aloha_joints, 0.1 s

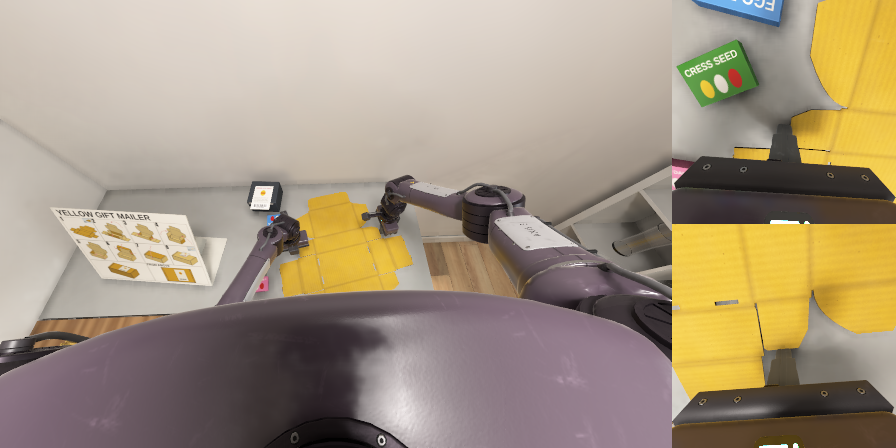R joints 55 20 -101 41 -50 -6 13, 506 -224 12, 0 -1 -100, 99 17 0, 0. L joints 8 3 -19 65 -16 -71 43, 442 129 12, 0 1 -100, 18 -98 -1, 0. Torso joints 911. Base. Camera 117 -4 843, 46 -3 -89, -7 -100 0
[0.134, 0.059, -0.325, 1.133, -0.279, -1.235, 0.756, 0.00, 0.952, 0.349, -1.766, 0.714, -0.865, -0.098, 0.219, 0.00, 0.911, 0.000, 0.000, 0.000]

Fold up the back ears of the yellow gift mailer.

[0.136, 0.049, -0.330, 1.133, -0.280, -1.232, 0.757, 0.00, 0.954, 0.353, -1.760, 0.739, -0.869, -0.106, 0.230, 0.00, 0.911, 0.000, 0.000, 0.000]
